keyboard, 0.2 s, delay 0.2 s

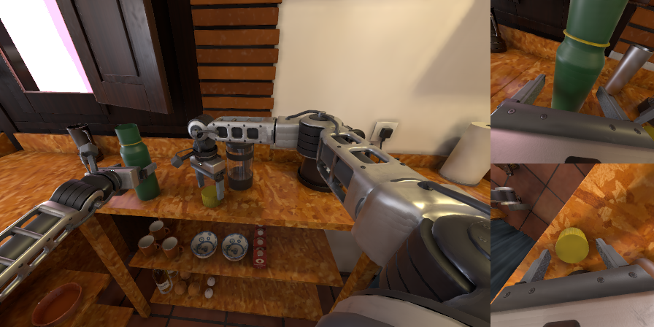R -114 361 453, 0 100 0, -76 0 65, 87. L -344 286 470, -6 24 97, 100 0 6, 98. Camera 415, 0 50 86, 100 0 0

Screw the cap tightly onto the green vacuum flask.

R> f7 L> a1 f1 w9
